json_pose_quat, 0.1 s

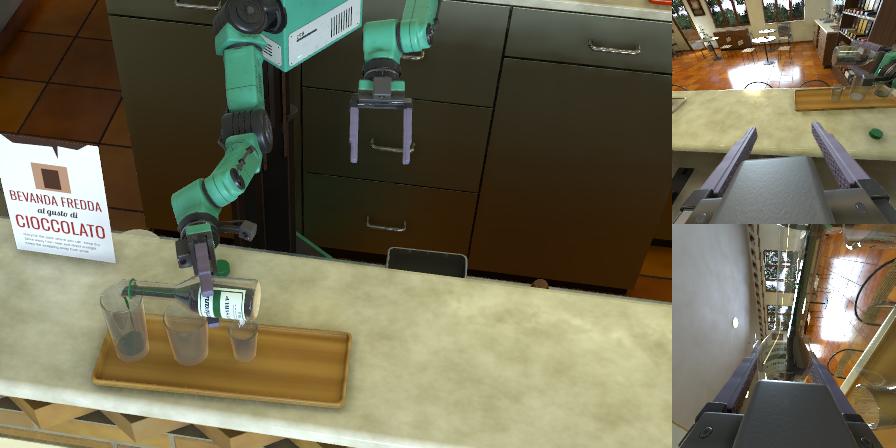R 578 -729 178, 82 -57 2, 4 3 -100, 63. L 554 -309 203, 59 -66 -46, -75 -67 0, 80. Camera 1348 -1289 1328, -47 51 -72, 73 69 2
{"right": {"position": [0.578, -0.729, 0.178], "rotation": [0.344, -0.310, 0.629, -0.624], "gripper": 0.063}, "left": {"position": [0.554, -0.309, 0.203], "rotation": [0.211, 0.779, -0.349, 0.477], "gripper": 0.080}}

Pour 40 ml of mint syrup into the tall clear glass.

{"right": {"position": [0.577, -0.728, 0.180], "rotation": [0.344, -0.310, 0.628, -0.626], "gripper": 0.053}, "left": {"position": [0.553, -0.308, 0.203], "rotation": [0.212, 0.778, -0.349, 0.477]}}
